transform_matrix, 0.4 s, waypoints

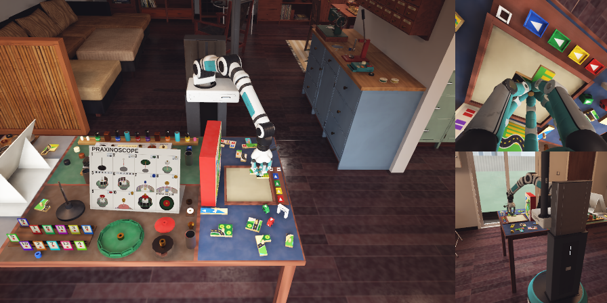R 691 303 858, 3 -3 -100, 92 -39 4, 6, tips 0 -11 146, 11 -4 146, 6 9 146, -7 9 146, -11 -4 146. Base. Camera 1865 97 1880, -80 3 -60, 2 100 2
matrix: 0.394 0.918 0.033 0.691 0.919 -0.394 -0.026 0.303 -0.011 0.041 -0.999 0.858; gripper: 0.006; thumb: 0.000 -0.011 0.146; index: 0.011 -0.004 0.146; middle: 0.006 0.009 0.146; ring: -0.007 0.009 0.146; little: -0.011 -0.004 0.146
base: 0.000 0.000 0.000

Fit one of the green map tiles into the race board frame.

matrix: 0.427 0.903 0.041 0.715 0.904 -0.426 -0.024 0.312 -0.004 0.048 -0.999 0.829; gripper: 0.000; thumb: 0.000 0.000 0.139; index: -0.006 0.002 0.135; middle: -0.005 -0.004 0.135; ring: 0.004 -0.006 0.134; little: 0.006 0.000 0.135
